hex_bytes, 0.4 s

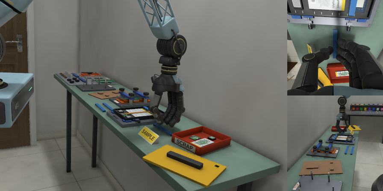R 103 313 939, 0 100 0, 87 0 49, 8, tips 0 -17 176, 30 15 178, 0 14 178, -30 14 178. Camera 360, 2 23 97, 100 -8 0

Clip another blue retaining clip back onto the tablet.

7FC8068218008017F3F25800800800800800800800800800800800800
